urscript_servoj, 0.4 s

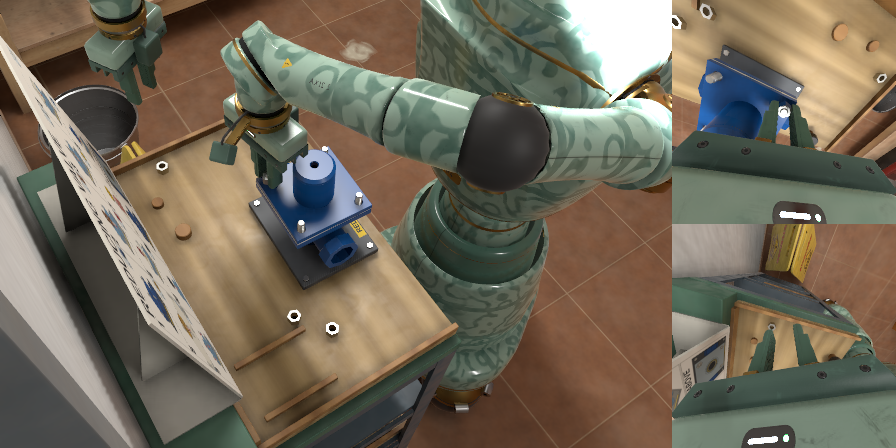R joints 125 42 -108 83 -108 110 -117, 565 -272 146, -1 -1 -100, -87 -49 1, 27. L joints 131 -1 -112 81 150 -90 110, 480 -49 132, 0 0 -100, 20 -98 0, 16. Torso joints 256. Base. Camera 741 456 898, -33 -43 -84, -83 55 4
servoj([2.1788, 0.7266, -1.8896, 1.4542, -1.8914, 1.9275, -2.0342]) # right
rq_move(193) # right
servoj([2.2845, -0.0095, -1.9592, 1.4198, 2.6227, -1.5654, 1.9127]) # left
rq_move(217) # left
set_torso([0.256])
set_base([0.000, 0.000, 0.0000])

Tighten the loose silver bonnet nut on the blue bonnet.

servoj([2.1789, 0.7262, -1.8894, 1.4548, -1.8915, 1.9275, -2.0332]) # right
servoj([2.1632, 0.0338, -1.8007, 1.4254, 2.5221, -1.7190, 1.3861]) # left
rq_move(254) # left
set_base([0.000, 0.000, 0.0001])
